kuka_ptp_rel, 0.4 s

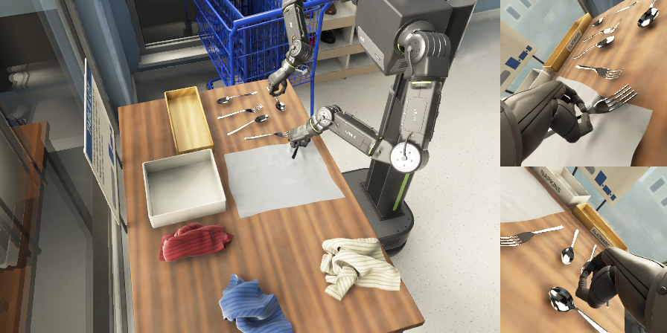R joints 68 58 -113 131 11 -66 95, 391 -179 877, 0 0 -100, 100 7 0, 0, tips 14 33 90, 16 42 91, 6 37 54, -8 36 48, -19 35 43. L joints 15 38 -56 119 11 -63 38, 387 75 831, 0 0 -100, -88 47 0, 0, tips 15 -31 91, 16 -45 91, 5 -37 54, -8 -35 48, -18 -35 44. Torso joints 797. Base. Camera 791 1087 1906, -14 -66 -74, -97 25 -3

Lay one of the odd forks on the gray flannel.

R: GRIP(0.2)
L: PTP_REL {A1 -1.65, A2 1.54, A3 3.05, A4 1.74, A5 -1.38, A6 -2.47, A7 4.28}
L: GRIP(0.5)
